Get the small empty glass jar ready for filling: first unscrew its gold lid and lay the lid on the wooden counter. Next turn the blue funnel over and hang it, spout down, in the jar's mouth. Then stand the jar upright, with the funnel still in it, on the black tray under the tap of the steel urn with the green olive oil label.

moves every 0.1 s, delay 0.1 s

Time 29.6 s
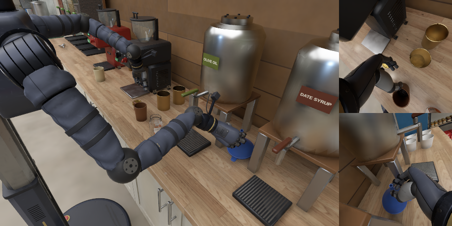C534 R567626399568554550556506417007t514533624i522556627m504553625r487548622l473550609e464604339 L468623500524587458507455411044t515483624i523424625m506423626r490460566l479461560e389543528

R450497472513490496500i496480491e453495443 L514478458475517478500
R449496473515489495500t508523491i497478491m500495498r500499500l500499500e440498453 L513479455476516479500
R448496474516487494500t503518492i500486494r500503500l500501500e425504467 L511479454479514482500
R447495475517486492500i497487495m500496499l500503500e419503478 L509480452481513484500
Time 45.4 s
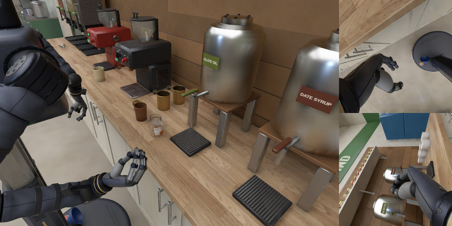C534 R474606355549431554577506437000t514541623i521551626m504550625r488551622l472553609e377598309 L361664487450571451453430446044t515483624i523424625m506424626r490460566l479461560e318560527

R500527500e502524501 L500527500e503525501
R500525500e501523501 L500525500e502524501
R500522500e500522500 L501522500e500522500
R500522500e500522500 L500522500e500522500
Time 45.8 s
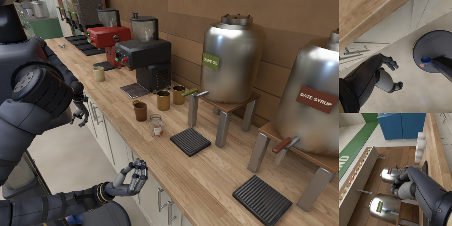C534 R474617355549431554577506437000t514541623i521551626m504550625r488551622l472553609e378609310 L361675487450571451453430446044t515483624i523424625m506424626r490460566l479461560e319570527

R500521499e500522500 L500521500e500522500
R500521500e500522500 L500521500e499522500
R500522500e500522500 L500521500e499522500
R500522500e500522500 L500522500e500522500
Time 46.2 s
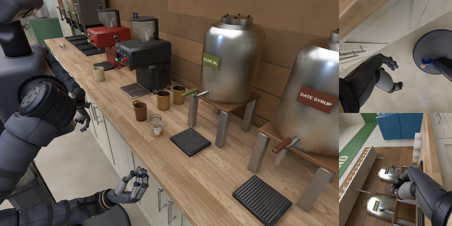C534 R474627355549431554577506437000t514541623i521551626m504550625r488551622l472553609e377618310 L361685487450571451453430446044t515483624i523424625m506424626r490460566l479461560e319580527

R500522500e500522500 L500522500e500523500
R500523500e501522501 L500523500e500523500
R500520500e500520500 L500520500e500520500
R500520500e500520500 L500520499e500520500
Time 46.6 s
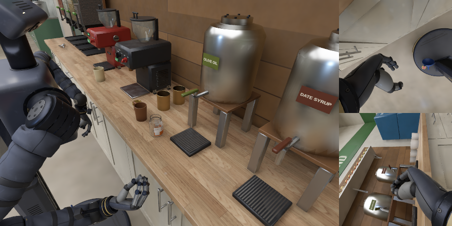C534 R474637355549431554577506437000t514541623i521551626m504550625r488551622l472553609e378628310 L361695487450571451453430446044t515483624i523424625m506424626r490460566l479461560e319590527

R500520500e500521500 L500520500e500520500
R500520500e500521500 L500520500e499521500
R500521500e500521500 L500521500e500521500
R500521499e500521500 L499521499e500521500
